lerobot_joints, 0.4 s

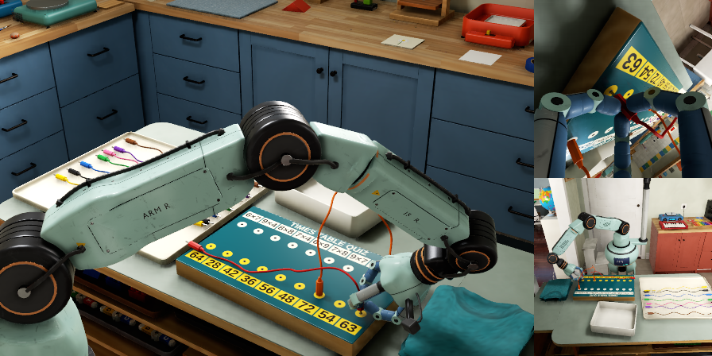R joints 46 56 67 30 90 -156, 397 -290 863, -7 68 -73, -10 72 69, 10, tips 0 -12 130, 13 6 132, -13 6 131. Torso joints 249. Base. Camera -496 -724 1669, 71 50 -49, 57 -82 -2
{"j1.pos": 45.8, "j2.pos": 55.8, "j3.pos": 66.6, "j4.pos": 30.5, "j5.pos": 89.8, "j6.pos": -156.1, "grip.pos": 7, "thumb_x.pos": 0.0, "thumb_y.pos": -11.6, "thumb_z.pos": 129.7, "index_x.pos": 12.6, "index_y.pos": 5.8, "index_z.pos": 131.5, "middle_x.pos": -12.6, "middle_y.pos": 6.0, "middle_z.pos": 131.4, "t1.pos": 248.6, "forward.pos": 0.0, "left.pos": 0.0, "turn_left.pos": 0.0}

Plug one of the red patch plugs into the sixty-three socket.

{"j1.pos": 43.6, "j2.pos": 47.5, "j3.pos": 77.7, "j4.pos": 26.0, "j5.pos": 74.6, "j6.pos": -161.0, "grip.pos": 0, "thumb_x.pos": 0.0, "thumb_y.pos": -11.5, "thumb_z.pos": 129.7, "index_x.pos": 6.9, "index_y.pos": 4.2, "index_z.pos": 128.7, "middle_x.pos": -7.5, "middle_y.pos": 4.7, "middle_z.pos": 128.6, "t1.pos": 248.5, "forward.pos": 0.1, "left.pos": -0.1, "turn_left.pos": 0.0}
